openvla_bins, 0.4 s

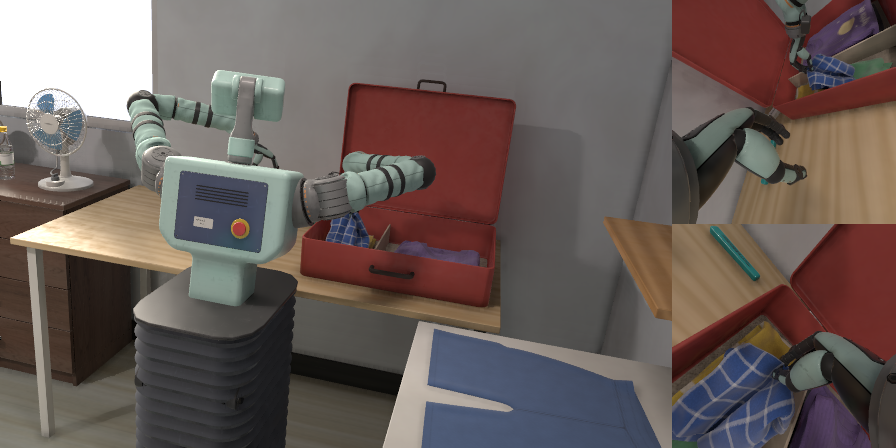R 53 -27 2057, -12 98 14, 23 -11 97, 0, tips 15 40 102, 17 50 106, 3 40 102. L -236 -158 2039, -8 95 31, -89 7 -46, 43, tips 12 -11 105, 18 -67 106, 3 -67 105. Base. Camera 748, 8 -95 -31

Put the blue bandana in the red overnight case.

133 135 154 131 128 127 0 128 128 128 128 128 128 128 128 128 128 128 128 128 128 128 137 128 128 128 128 128 128 128 128 128 128 128 128
